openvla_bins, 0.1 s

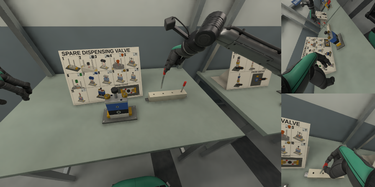R 123 -120 455, -32 63 71, 20 -69 70, 1, tips 15 35 124, 17 57 125, 6 45 63, -10 41 57, -22 41 51. L -401 15 297, -17 52 84, -87 32 -38, 39, tips 16 -20 124, 24 -74 126, 6 -74 125, -10 -40 66, -22 -39 59. Base. Head -8 35. Camera 453, 2 -72 -69

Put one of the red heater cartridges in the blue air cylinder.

114 127 115 128 128 128 0 129 129 128 128 128 128 128 128 128 128 129 127 128 128 128 128 128 128 128 128 128 103 128 128 128 128 128 128 128 128 128 128 128 128 128 128 128 128 128 128 128 128
